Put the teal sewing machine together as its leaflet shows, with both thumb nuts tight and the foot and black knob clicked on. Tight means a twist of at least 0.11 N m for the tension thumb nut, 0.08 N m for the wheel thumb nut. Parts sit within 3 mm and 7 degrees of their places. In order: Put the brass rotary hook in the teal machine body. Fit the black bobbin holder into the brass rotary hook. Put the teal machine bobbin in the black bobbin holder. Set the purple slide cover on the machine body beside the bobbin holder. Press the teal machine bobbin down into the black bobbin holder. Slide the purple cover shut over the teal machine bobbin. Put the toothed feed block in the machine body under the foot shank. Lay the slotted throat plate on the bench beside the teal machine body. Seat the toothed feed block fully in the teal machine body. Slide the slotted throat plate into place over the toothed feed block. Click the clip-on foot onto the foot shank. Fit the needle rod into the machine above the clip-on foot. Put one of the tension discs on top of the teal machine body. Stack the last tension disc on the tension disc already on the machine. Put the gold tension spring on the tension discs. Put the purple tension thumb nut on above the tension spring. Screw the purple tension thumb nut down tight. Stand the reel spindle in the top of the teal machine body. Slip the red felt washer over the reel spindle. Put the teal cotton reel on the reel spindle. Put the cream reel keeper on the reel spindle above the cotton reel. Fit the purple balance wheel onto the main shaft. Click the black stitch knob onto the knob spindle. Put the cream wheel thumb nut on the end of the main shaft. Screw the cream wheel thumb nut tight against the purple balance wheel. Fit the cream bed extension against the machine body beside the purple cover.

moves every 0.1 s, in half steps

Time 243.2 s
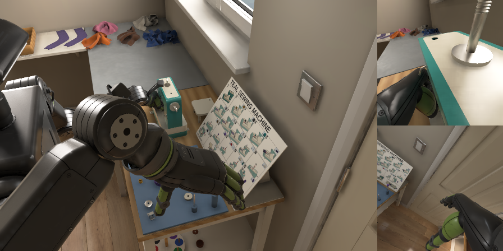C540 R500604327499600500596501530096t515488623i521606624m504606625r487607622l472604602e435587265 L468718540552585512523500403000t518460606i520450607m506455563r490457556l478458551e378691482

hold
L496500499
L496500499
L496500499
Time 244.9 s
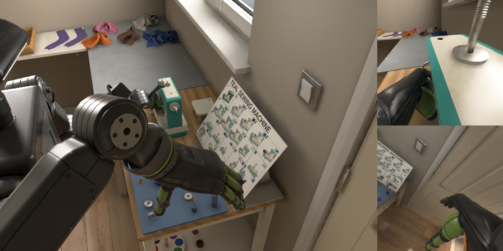C540 R501605327499600500596501530096t515488623i521606624m504606625r487607622l472604602e435587265 L468717540554581525538503408012t517472606i517434607m506456570r490460565l478461557e382695477

L502498500
Ll500500502
hold
hold
L502500500
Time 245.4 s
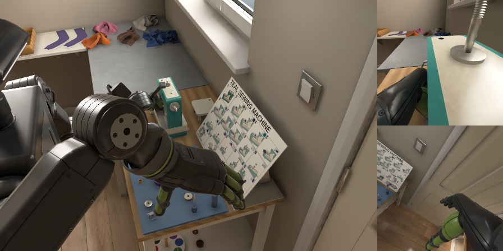C540 R500604327499600500596501530096t515488623i521606624m504606625r487607622l472604602e435587265 L468717540554580528542503409012t517473606i517433607m506456574r490460566l478461560e383695476

L504502501
L504502501
L502502502
L500502502r500500501
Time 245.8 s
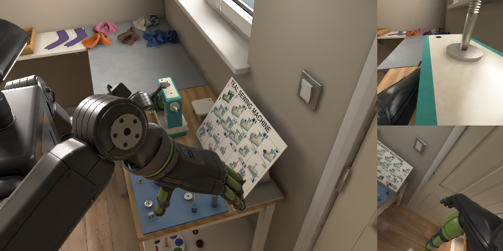C540 R500605327499600500596501530096t515488623i521606624m504606625r487607622l472604602e435587265 L469717541554580528542503409012t517473606i517433607m506456574r490460566l478461560e384695476

L498504500
L500498500
hold
hold
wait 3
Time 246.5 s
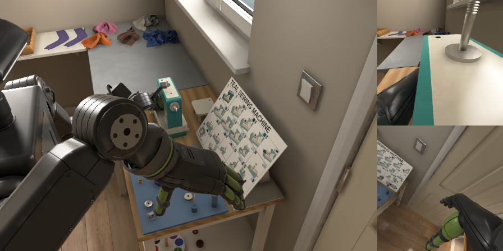C540 R501605327499600500596501530096t515488623i521606624m504606625r487607622l472604602e435587265 L469717541554580528542503409012t517473606i517433607m506456574r490460566l478460560e384695476

Lt500495500i500505500
hold
Lt500499500i500501500
Lt500498499i500502499m500500499r500500498l501500499
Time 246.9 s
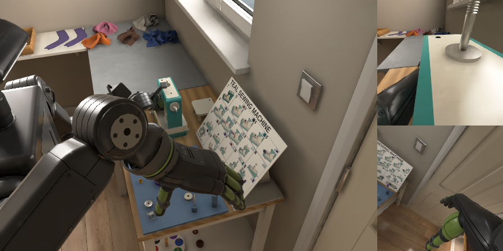C540 R501605327499600500596501530096t515488623i521606624m504606625r487607622l472604602e435587265 L469717541554580528542503409007t517469606i518437608m506456574r490460566l478460560e384695476

Lt501496498i501504498m500500497r500500497l501500497
hold
Lt501496499i501504499m500500497r500500497
Lt499502502i499498502m500500502r500500502l500500502
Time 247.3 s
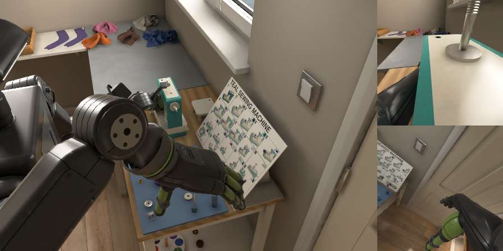C540 R501605327499600500596501530096t515488623i521606624m504606625r487607622l472604602e435587265 L469717541554580528542503409001t518465604i519441606m506456571r490460563l479460557e384695476

L500500502t499503502l500500502
Lm500500502r500500503
Lm500500502r500500503l500500501
L498502500
Lt500495500i501505500r500500501
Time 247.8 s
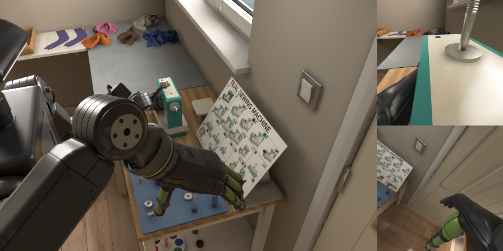C540 R501605327499600500596501530096t515488623i521606624m504606625r487607622l472604602e435587265 L469717541554580528542503409005t517468606i518438608m507457574r490460567l478461559e384695476

Lr500500499
Li501505500
Lt500502499i500501499
Lt500499498i500503497m500500499r500500498l501500499
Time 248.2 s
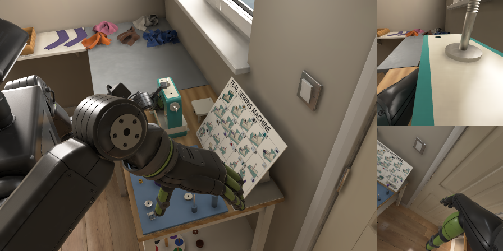C540 R500605327499600500596501530096t515488623i521606624m504606625r487607622l472604602e435587265 L469717541554580528542503409001t517465607i519441609m507457574r490460566l478461559e384695476

Lt501496497i501505496m500500497r500500497l501500497
L500502500
Lt501494497i501505498m500500497r500500497
Lm500500497r500500497l500500498
